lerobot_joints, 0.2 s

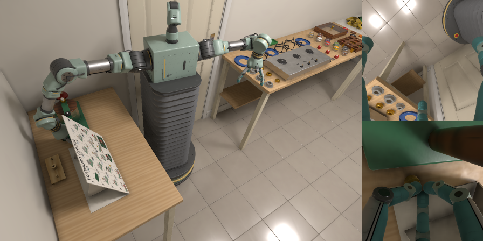R joints 139 67 130 79 -10 57 17, 146 -636 30, -7 35 -93, 39 87 30, 4, tips 0 -10 146, 8 5 146, -8 5 147. L joints 132 97 -100 133 -137 155 -115, 241 441 286, 1 0 -100, 0 -100 0, 142, tips 0 82 147, 71 -41 147, -71 -41 147. Torso joints 429. Base. Camera 1100 -465 1113, -60 32 -73, 40 91 7
{"right_j1.pos": 138.9, "right_j2.pos": 67.4, "right_j3.pos": 130.2, "right_j4.pos": 78.7, "right_j5.pos": -10.1, "right_j6.pos": 57.5, "right_j7.pos": 16.9, "right_grip.pos": 3, "right_thumb_x.pos": 0.0, "right_thumb_y.pos": -10.2, "right_thumb_z.pos": 145.9, "right_index_x.pos": 8.4, "right_index_y.pos": 5.1, "right_index_z.pos": 146.3, "right_middle_x.pos": -8.2, "right_middle_y.pos": 5.2, "right_middle_z.pos": 146.7, "left_j1.pos": 132.0, "left_j2.pos": 96.5, "left_j3.pos": -99.9, "left_j4.pos": 133.0, "left_j5.pos": -136.9, "left_j6.pos": 155.4, "left_j7.pos": -114.9, "left_grip.pos": 100, "left_thumb_x.pos": 0.0, "left_thumb_y.pos": 82.0, "left_thumb_z.pos": 146.6, "left_index_x.pos": 71.1, "left_index_y.pos": -41.1, "left_index_z.pos": 146.5, "left_middle_x.pos": -71.1, "left_middle_y.pos": -41.1, "left_middle_z.pos": 146.5, "t1.pos": 429.4, "forward.pos": 0.0, "left.pos": 0.0, "turn_left.pos": 0.0}

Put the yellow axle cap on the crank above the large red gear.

{"right_j1.pos": 138.5, "right_j2.pos": 67.8, "right_j3.pos": 130.5, "right_j4.pos": 76.3, "right_j5.pos": -9.7, "right_j6.pos": 56.3, "right_j7.pos": 17.1, "right_grip.pos": 2, "right_thumb_x.pos": 0.0, "right_thumb_y.pos": -8.2, "right_thumb_z.pos": 146.9, "right_index_x.pos": 8.2, "right_index_y.pos": 4.9, "right_index_z.pos": 146.3, "right_middle_x.pos": -8.2, "right_middle_y.pos": 5.0, "right_middle_z.pos": 146.6, "left_j1.pos": 132.1, "left_j2.pos": 96.5, "left_j3.pos": -99.9, "left_j4.pos": 133.0, "left_j5.pos": -136.9, "left_j6.pos": 155.4, "left_j7.pos": -114.9, "left_grip.pos": 100, "left_thumb_x.pos": 0.0, "left_thumb_y.pos": 82.0, "left_thumb_z.pos": 146.6, "left_index_x.pos": 71.1, "left_index_y.pos": -41.1, "left_index_z.pos": 146.5, "left_middle_x.pos": -71.1, "left_middle_y.pos": -41.1, "left_middle_z.pos": 146.5, "t1.pos": 429.3, "forward.pos": 0.0, "left.pos": -0.1, "turn_left.pos": 0.0}
